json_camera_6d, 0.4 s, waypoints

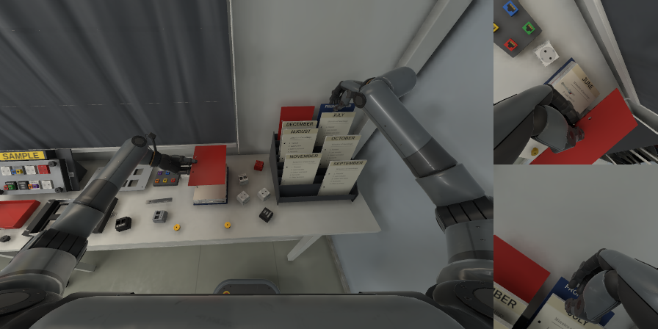R 352 -238 654, -8 36 93, -5 -93 36, 15, tips 17 31 123, 25 63 124, 6 62 124, -14 63 121. L -229 -9 722, 100 -3 5, 3 -49 -87, 0, tips 17 -41 123, 24 -54 124, 6 -53 123, -13 -51 121. Base. Head 0 50. Camera 721, 0 -64 -77
{"right": {"position": [0.352, -0.238, 0.654], "rotation": [-0.996, 0.020, -0.091, -0.052, -0.931, 0.360], "gripper": 0.015, "thumb": [0.017, 0.031, 0.123], "index": [0.025, 0.063, 0.124], "middle": [0.006, 0.062, 0.124], "ring": [-0.014, 0.063, 0.121]}, "left": {"position": [-0.229, -0.009, 0.722], "rotation": [-0.053, -0.870, 0.490, 0.030, -0.492, -0.870], "gripper": 0.000, "thumb": [0.017, -0.041, 0.123], "index": [0.024, -0.054, 0.124], "middle": [0.006, -0.053, 0.123], "ring": [-0.013, -0.051, 0.121]}, "base": [0.000, 0.000, 0.000], "head": [-0.002, 0.880]}

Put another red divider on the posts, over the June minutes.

{"right": {"position": [0.400, -0.247, 0.668], "rotation": [-0.999, 0.027, -0.033, -0.035, -0.964, 0.262], "gripper": 0.015, "thumb": [0.017, 0.031, 0.123], "index": [0.025, 0.062, 0.124], "middle": [0.006, 0.062, 0.124], "ring": [-0.014, 0.063, 0.121]}, "left": {"position": [-0.241, 0.017, 0.757], "rotation": [-0.073, -0.832, 0.549, 0.021, -0.552, -0.833], "gripper": 0.000, "thumb": [0.021, -0.069, 0.108], "index": [0.023, -0.035, 0.115], "middle": [0.006, -0.045, 0.120], "ring": [-0.013, -0.047, 0.119]}, "base": [0.000, 0.000, 0.000], "head": [-0.002, 0.880]}
